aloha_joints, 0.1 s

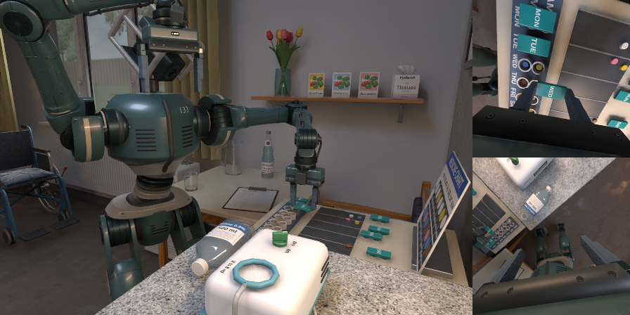R joints 152 20 -110 87 -33 99 -119, 347 -63 1284, 0 0 -100, 0 -100 0, 110. L joints 110 80 -119 122 88 -80 -23, 359 350 923, 1 0 -100, 90 44 1, 55. Torso joints 392. Base. Camera 999 -333 1287, -81 54 -23, 56 83 0
[1.918, 1.389, -2.077, 2.124, 1.533, -1.392, -0.395, 0.50, 2.655, 0.342, -1.925, 1.517, -0.579, 1.731, -2.074, 1.00, 0.392, 0.000, 0.000, 0.000]

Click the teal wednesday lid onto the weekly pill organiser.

[1.907, 1.531, -2.073, 2.257, 1.471, -1.427, -0.387, 0.40, 2.655, 0.342, -1.925, 1.517, -0.580, 1.731, -2.074, 1.00, 0.392, 0.000, 0.000, 0.000]
